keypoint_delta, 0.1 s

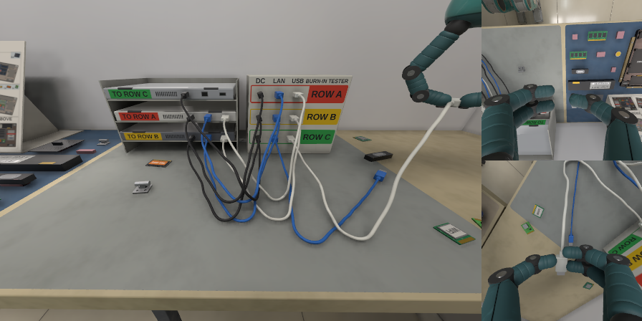R 280 41 226, 4 100 6, -70 -1 71, 9, tips 0 -15 129, 12 9 129, -12 13 131. L -360 -53 205, 1 100 10, -100 0 10, 19, tips 0 19 129, 12 -18 131, -12 -17 130. Base. Head 0 29. Camera 190, 0 48 88, 100 0 0

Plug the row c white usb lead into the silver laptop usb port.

R463479497494499511502499493t500510494i500493496m500490495 L500500500495500500504499499t500501500i500500500m500500500 B500500500 E501500
